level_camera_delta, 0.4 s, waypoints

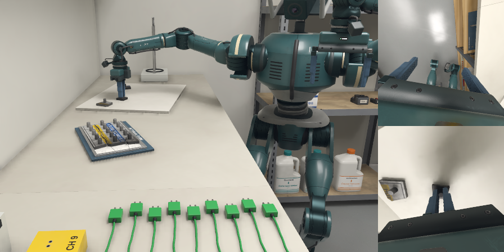R -308 355 1531, 0 100 1, 25 -1 97, 11. L 383 165 874, 0 100 0, -94 0 35, 110. Base. Camera 391, 0 31 95, 100 0 0

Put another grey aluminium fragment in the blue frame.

R500491500500500500489 L500500500 B500500500
